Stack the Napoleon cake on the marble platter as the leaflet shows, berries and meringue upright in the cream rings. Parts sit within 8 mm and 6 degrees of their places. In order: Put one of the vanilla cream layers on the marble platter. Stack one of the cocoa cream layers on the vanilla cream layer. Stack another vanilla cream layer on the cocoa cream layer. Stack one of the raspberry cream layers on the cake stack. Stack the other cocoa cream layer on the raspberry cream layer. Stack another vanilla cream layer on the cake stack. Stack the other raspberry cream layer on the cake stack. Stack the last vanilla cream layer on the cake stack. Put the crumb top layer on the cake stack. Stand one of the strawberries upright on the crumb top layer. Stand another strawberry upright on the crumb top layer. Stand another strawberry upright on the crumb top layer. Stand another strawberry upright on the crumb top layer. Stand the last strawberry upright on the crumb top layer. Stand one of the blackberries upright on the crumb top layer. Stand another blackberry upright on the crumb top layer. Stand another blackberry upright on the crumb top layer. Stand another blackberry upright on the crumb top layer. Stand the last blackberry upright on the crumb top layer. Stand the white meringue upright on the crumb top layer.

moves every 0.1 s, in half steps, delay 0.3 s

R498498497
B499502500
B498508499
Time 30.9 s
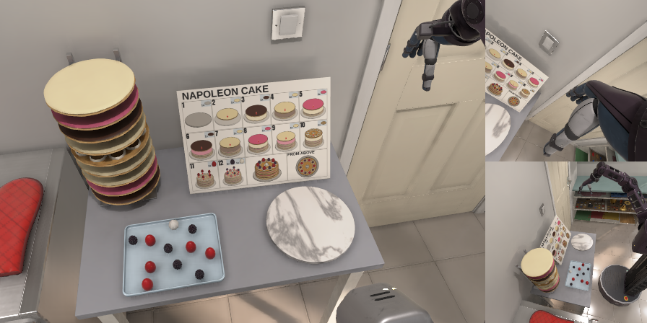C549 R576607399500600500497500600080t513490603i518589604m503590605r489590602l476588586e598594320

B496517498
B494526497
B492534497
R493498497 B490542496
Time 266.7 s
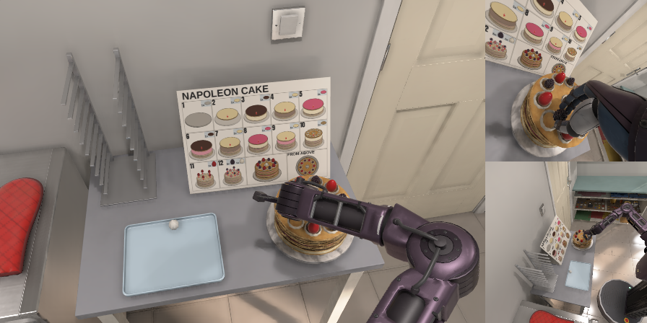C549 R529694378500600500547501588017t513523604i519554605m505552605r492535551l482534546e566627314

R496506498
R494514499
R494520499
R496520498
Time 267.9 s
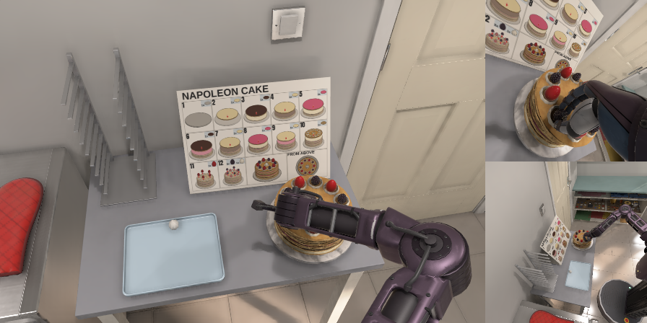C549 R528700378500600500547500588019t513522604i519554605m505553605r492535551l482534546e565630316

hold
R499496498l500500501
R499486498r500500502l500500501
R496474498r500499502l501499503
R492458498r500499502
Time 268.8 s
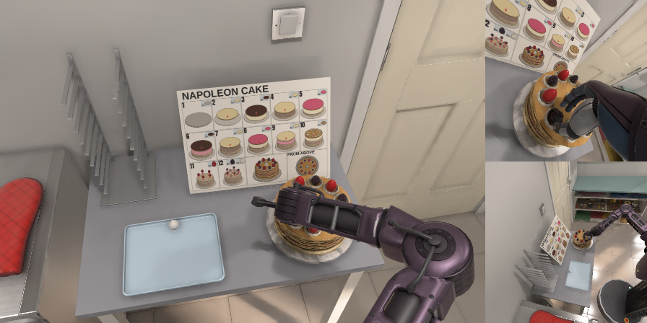C549 R528695378500600500547500588026t512519604i519558605m505558605r492534555l482533550e565628315

R397504516500488500500e432496545
R392512514500488500500e425504545
R392516514500486500500e422510542
R391524513500484500500e423520539
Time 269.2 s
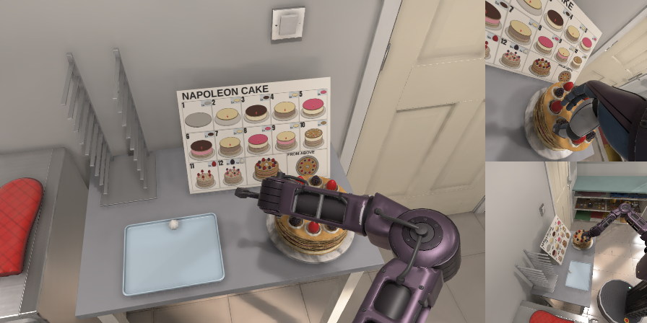C549 R517690380500600500543500590033t512517604i519562605m505562605r492534555l482533550e558624319

R393530513500484500500e421526536
R393534513501484502500e416528532
R395534512503484501500
R395534512503484501500
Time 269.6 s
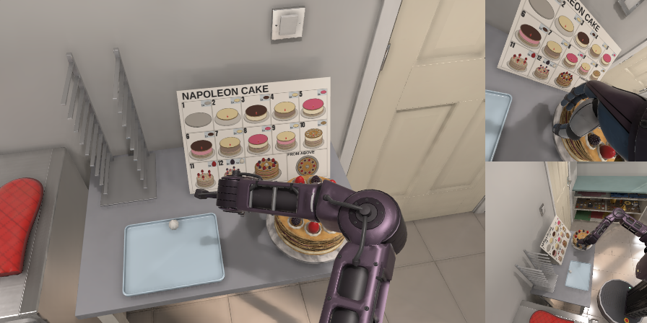C549 R495693384500600499534500594033t512517604i519562605m505562605r492534555l482533550e542626329

R393534513500484500500
R395534515500482500500e410540509
R398534513503484501500e416548503
R417538509503486501500e435560500
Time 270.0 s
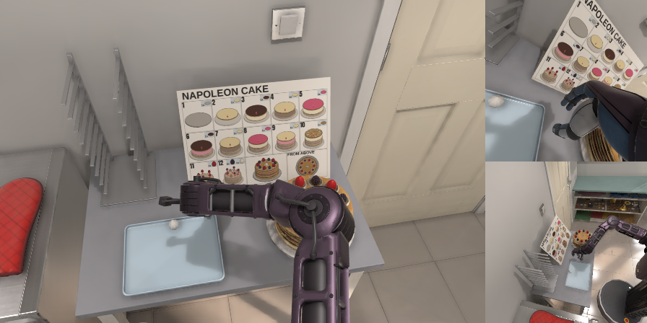C549 R473701387500600500524500597033t512516604i519562605m505562605r492534555l482533550e525633335

R440544507503490501500
R467542505e475560495
R487532502501498502500e495546496
R499518498
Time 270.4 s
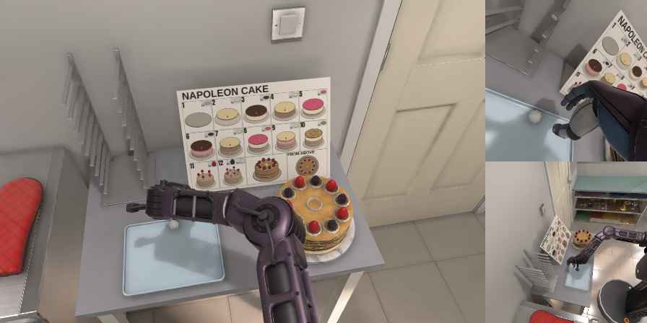C549 R453708390500600499513501599033t512516604i519562605m505562605r492534555l482533550e508643336

R502504499
hold
hold
R499502498504500499500
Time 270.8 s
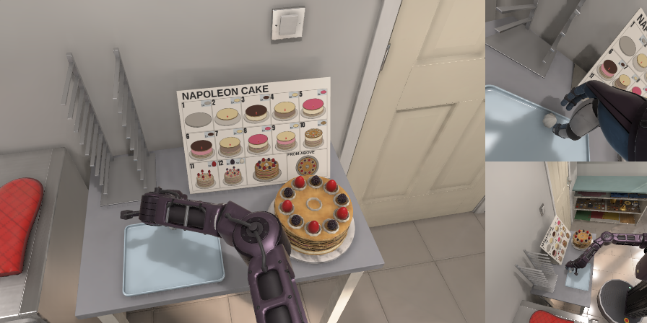C549 R449715391500600500510501599033t512516604i519562605m505562605r492534555l482533550e504652335

R498506497506500498500e503514498
R498512494512500497500e503522498
R498518494516500499500e508526497
R498524494514500500500e505532497
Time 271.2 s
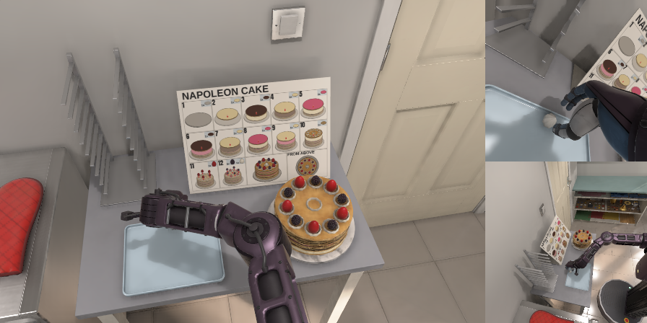C549 R449716391500600502510498599033t512516604i519562605m505562605r492534555l482533550e504652335

R498528497509500499500e503536493
R499528498e496538493
R499524498e500528493
Re498518497
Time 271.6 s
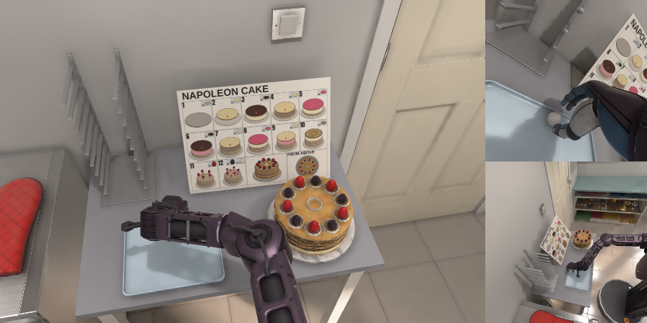C549 R448721390501599511510489599033t512516604i519562605m505562605r492534555l482533550e505659334

R499504498
hold
Rt500506500i500495500m500495500
hold
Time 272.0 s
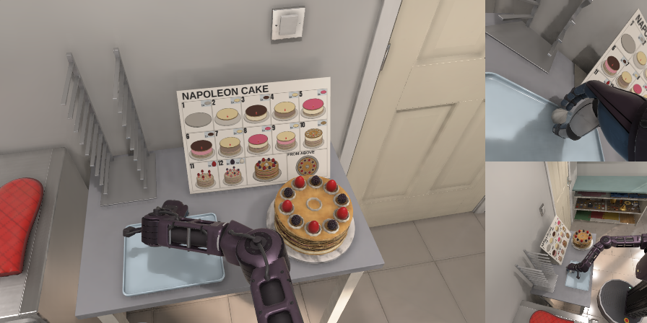C549 R448724390501599511510489599033t512516604i519562605m505562605r492534555l482533550e505663333

Rt500506500i500495500m500495500
Rt500505500i500495500m500495500
Rt500504500i500495500m500495500
Rt500499500i500499500m500494500
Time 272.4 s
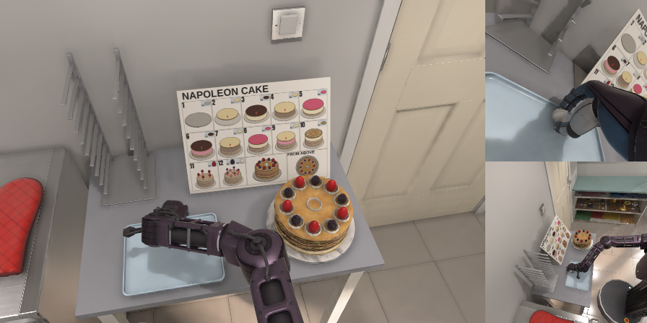C549 R448724390501599511510489599024t512521604i519558605m505558605r492534555l482533550e505663333

Rt501504499i500498499m500498499
Rt501506499i500498499r500500498l500500498
R501498497t501508498i500496499m500499499
R501488497r500500497l500500498
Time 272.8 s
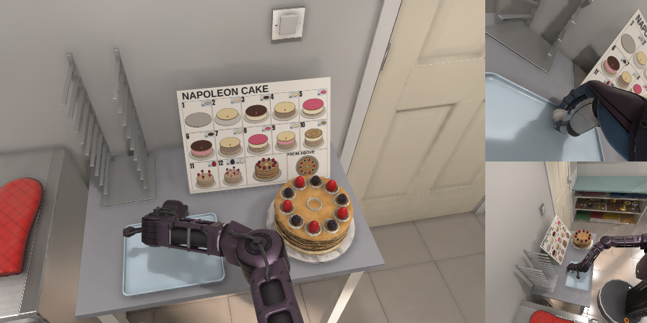C549 R448724390501599511510488599020t512522605i520556606m505554606r492534555l482533550e505663333

R499472498m500497499l500500498e508500502
R503448498t500504499
R513432498e528462510
R538430499r499501499l500501499e543440514
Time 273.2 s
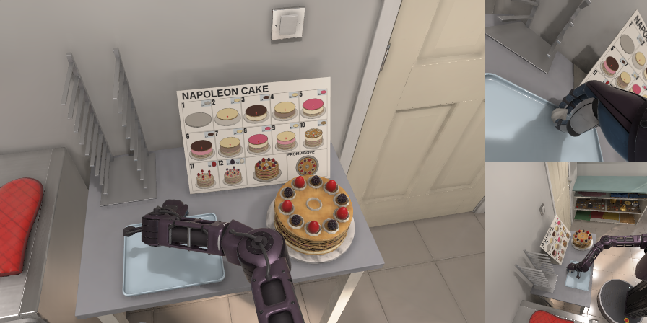C549 R448721390501599511510488599017t513525604i520555605m505554605r492534552l482533547e506663334

R565440500e565426512
R588450499498500501500e587432504
R601456500e594448497
R604456501497500499500
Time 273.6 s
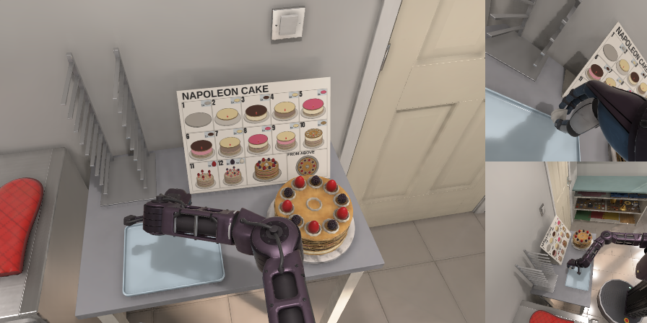C549 R454710390501599512510488599017t513525604i520554605m505554605r492534551l482534546e511656335

R604458501e590448481
R603456499497502499500e584448475
R603456499e587462468
R605460499497500499500e590478462
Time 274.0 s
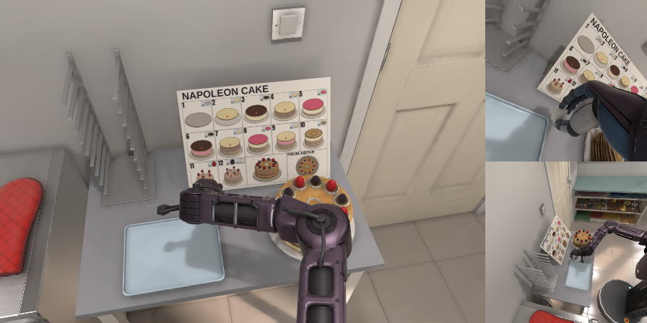C549 R474700391501599511510489599017t513525604i520554605m505554605r491534551l482534546e530645335

R608466500e585482458
R607474498
R610478499
R608486500
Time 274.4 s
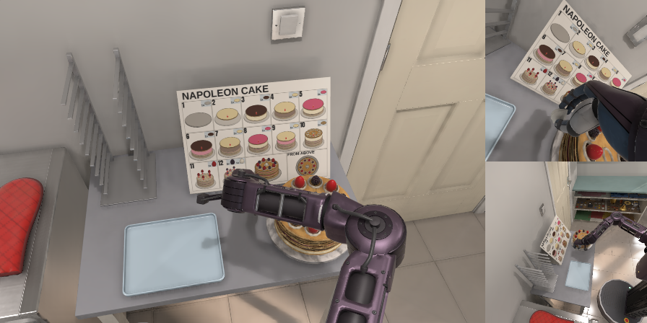C549 R496692390501600510510490599017t513525604i520554605m505554605r491534551l482534546e548637328

R609492502
R609496502
R604500501
R581510499
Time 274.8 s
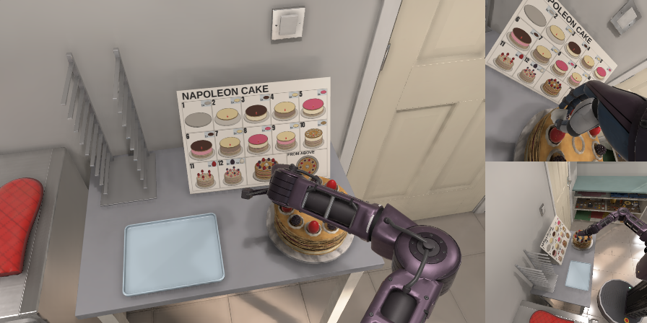C549 R522689391501600509510491599017t513525604i520554605m505554605r491534551l482534546e567636315

R557520498
R529526500
R510528501
R499518498
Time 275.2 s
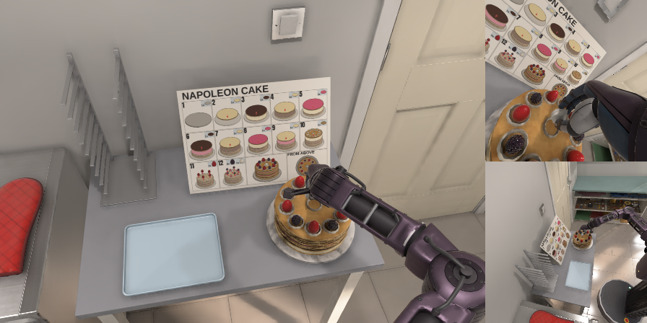C549 R540691391501600509510491599017t513525604i520554605m505554605r491534551l482534546e575639308

hold
hold
R499498498
R499500498
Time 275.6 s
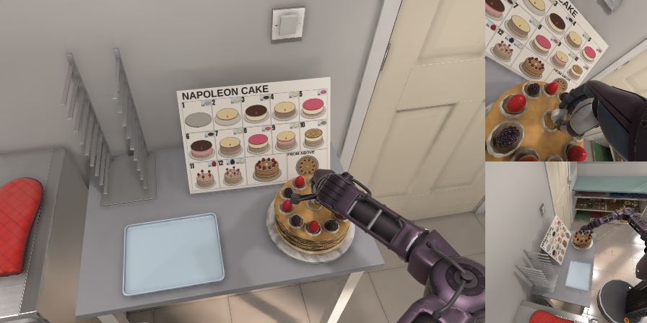C549 R541695391501600509510491599017t513525604i520554605m505554605r491534551l482534546e575641307

R499506498
R496512498
R496518498
R496520498498500501500e496502505
R497518499
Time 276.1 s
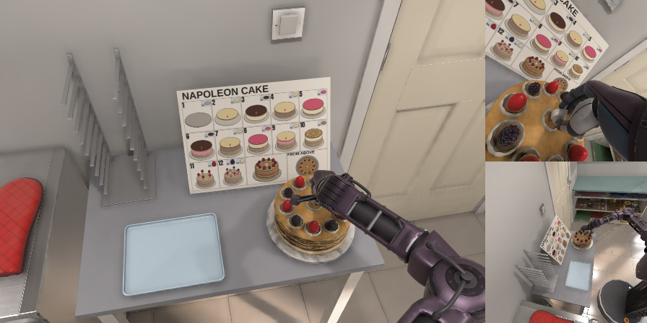C549 R541696391501600509510491599017t513525604i520554605m505554605r491534551l482534546e575641307

R497510499t500503500
R499506498t500501500i500499500m500499500
Rt500499500i500502500m500501500
Rt500498499i500504500m500504500
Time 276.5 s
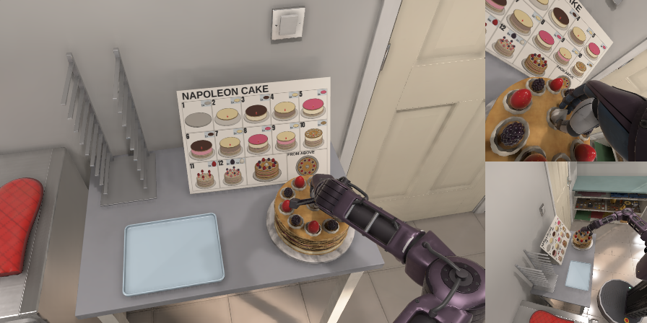C549 R541699391500600509510491599017t513524604i520554605m505554605r491534551l482534546e574642308

Rt500496500i500506500m500506500
Rt500492500i500508500m500508500r500500502l500500501
Rt500494500r500499502l500499502
Ri500503500r500499503l501499502
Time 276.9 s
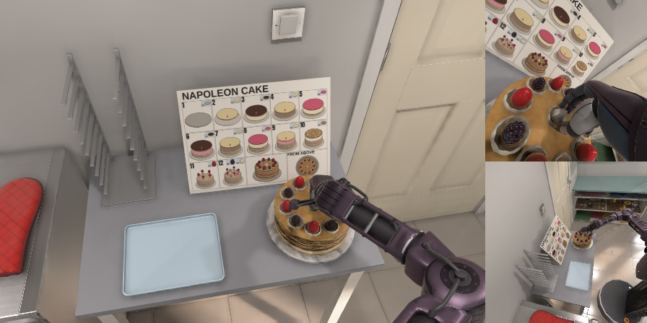C549 R541700391500600509510491599022t512522604i520557605m505556605r491534551l482534546e574642308

Rr500500502l501499502
Rr500500502
Rl500500502
Rl500500501
hold
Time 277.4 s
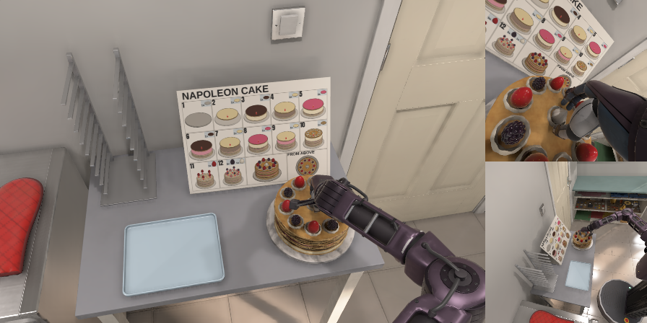C549 R541700391500600508510492599035t512516604i520563605m505563605r491534554l482533549e574642308

hold
R498498497503500498500t500496500i500504500m500505500
R495498496506500498500
R494496494513500498500
R494496494518500498500
R494496494521500498500
R494496494518500498500
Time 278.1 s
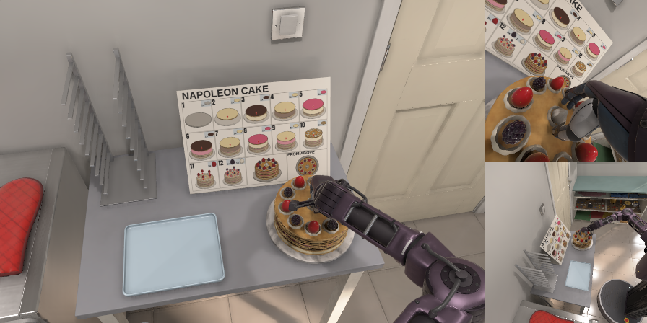C549 R541700391501599511510489599042t512512604i520567605m505567605r491533555l482533550e575643307

R495500496512500499500
R496506498
R499506503503500501500
R500502507
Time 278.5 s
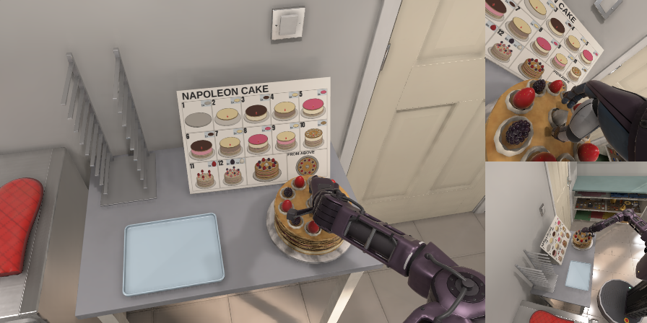C549 R540699390503597523510477597043t512512604i520567605m505568605r491533555l482533550e577645305

R500498507
R499498506t501499500
R499498503
hold
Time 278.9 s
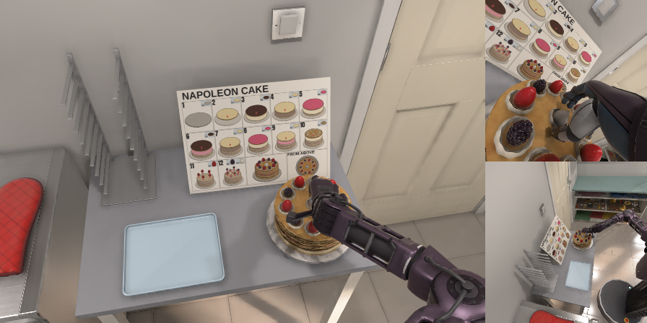C549 R540700391503597526510474596043t512512604i520567605m505568605r491533555l482533550e577646305

R497490495
R497480492
R497460492
R498444494
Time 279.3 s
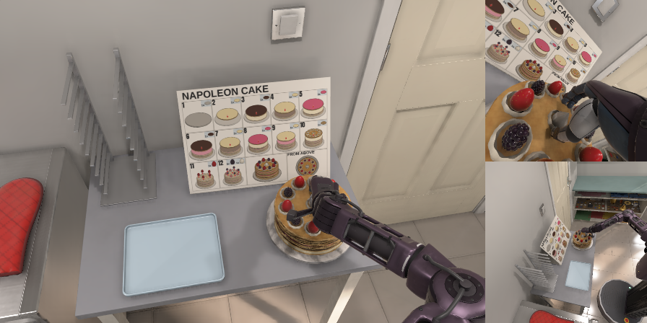C549 R540700392502597526510474596044t513511604i520567605m505568605r491533555l482533550e577646305

R501444494494500499500e504468492
R504456492488500501500e503466493
R509468492486500500500
R511476491486500500500
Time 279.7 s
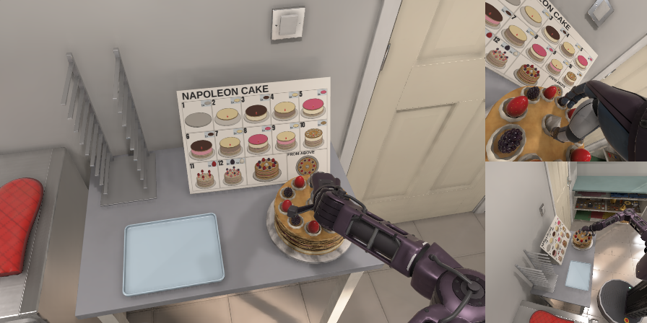C549 R540693391502597526510474596044t513511604i520567605m505568605r491533555l482533550e578643304

R506484491488500501500
R503490493
R501494497497500499500
R499496498498500501500
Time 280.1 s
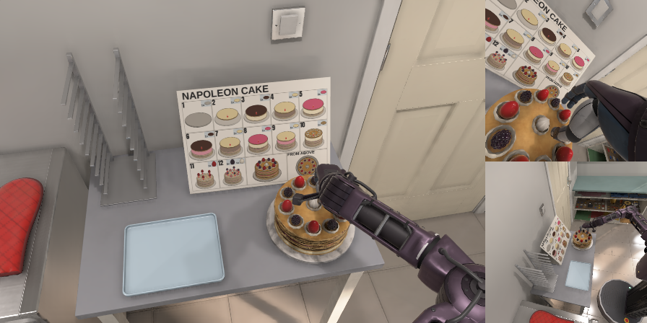C549 R542686389502598517510482598044t513511604i520567605m505568605r491533555l482533550e578638303

hold
hold
R497506499502500499500
R494516502506500498500
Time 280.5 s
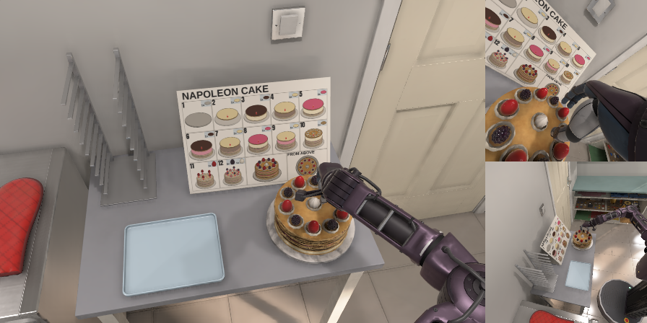C549 R543685388501599514510486599044t513511604i520567605m505568605r491533555l482533550e578637303

R489530505511500498500
R487542506513500498500
R486544504513500498500
R488538503512500499500
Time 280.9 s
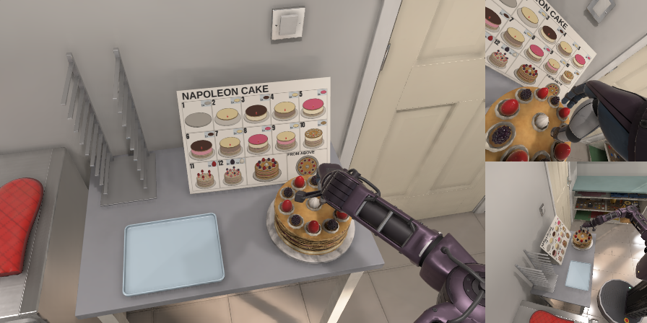C549 R542687389502599517510483598044t513511604i520567605m505568605r491533555l482533550e578639303

R491532501507500500500
R496528501504500499500
R500522500
R501518502e498502504
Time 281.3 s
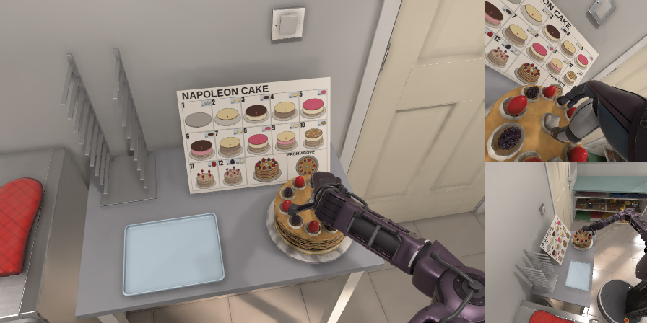C549 R540695390503597524510476597044t513511604i520567605m505568605r491533555l482533550e577643304

R501510504
R500502507
R500500507
R500500507
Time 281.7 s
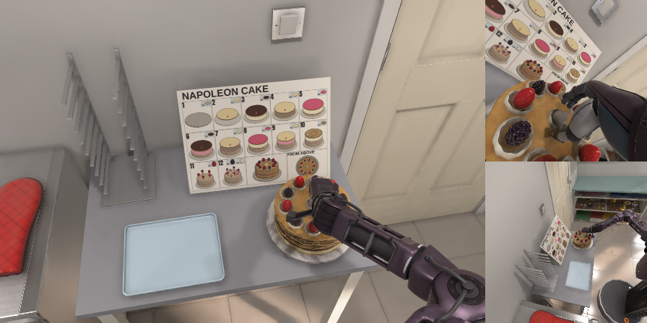C549 R540700391503597526510474596044t513511604i520567605m505568605r491533555l482533550e577646305

hold
Rt499501501
Rt499502501
hold
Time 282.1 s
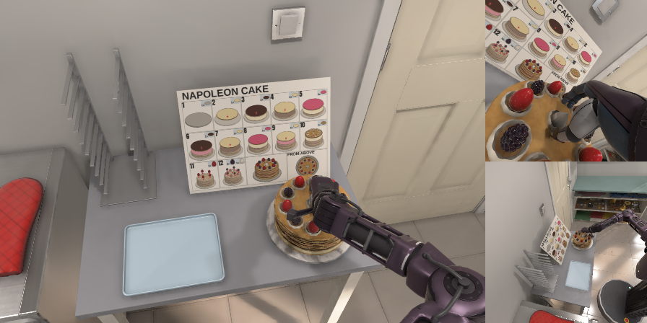C549 R541700392503597526510474596045t513510604i520567605m505568605r491533555l482533550e576645306

hold
R498500501
hold
R499500503t500502499
R499500503t500502499
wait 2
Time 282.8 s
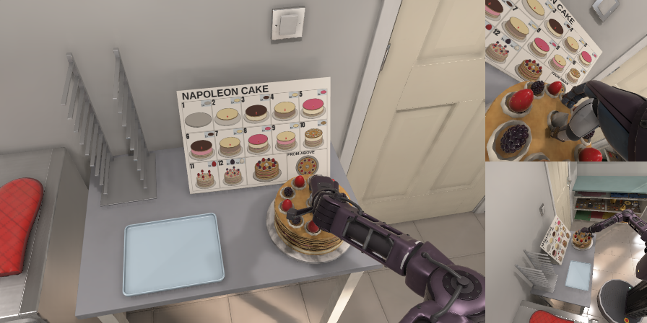C549 R541700393503597526510474596044t512511605i520567605m505568605r491533555l482533550e576645306

hold
hold
hold
hold
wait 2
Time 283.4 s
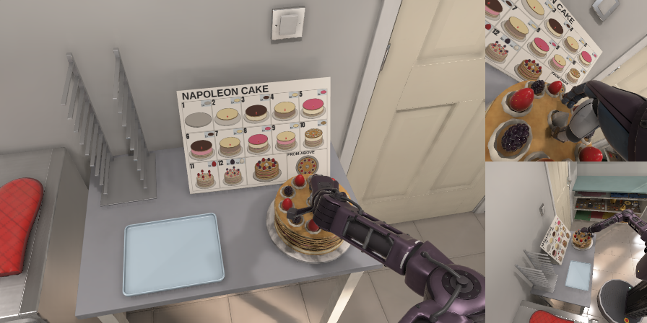C549 R541700393503597526510474596043t512511604i520567605m505568605r491533555l482533550e576646306

hold
hold
Rt500500501
hold
hold
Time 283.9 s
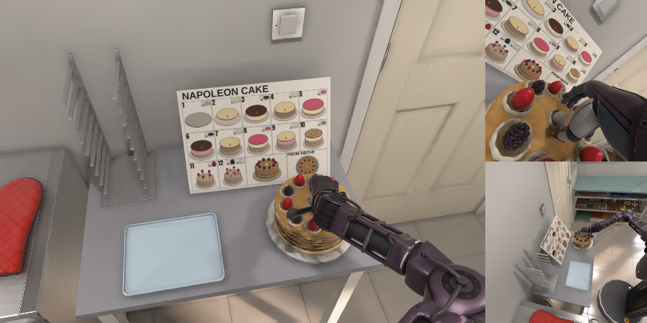C549 R541700393503597526510474596043t512512605i520567605m505568605r491533555l482533550e576646306

Rt500499500
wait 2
Rt500498500
hold
R499498498
R497490495
R497478492
R497454492
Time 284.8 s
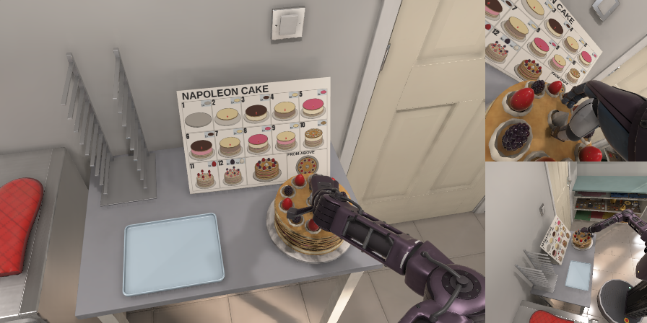C549 R541700393503597526510474596043t512511605i520567605m505568605r491533555l482533550e576645306

R500430493498500501500t500494500i500507500m500506500
R509414489491500501500t500483500i500518500m500518500
R523406480484500501500t500480498i499518499m500520500
R534404472479500502500i499511499e511448473
